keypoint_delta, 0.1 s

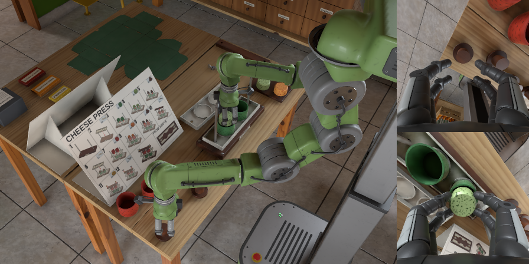R 109 1094 1005, 0 100 1, 16 1 -99, 39, tips 19 -28 146, 18 27 146, -18 27 146, -18 -27 146. L -93 1116 578, 0 100 0, 10 0 100, 43, tips 19 30 147, 18 -30 147, -18 -30 147, -18 30 147. Base. Camera 1203, 0 76 65, 100 0 0

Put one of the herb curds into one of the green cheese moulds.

R501508500502499485497499514t500501500i500498500m500498500r500502500 L500500500500500505500500496t500500500i500500500m500500500r500501500 B500500500
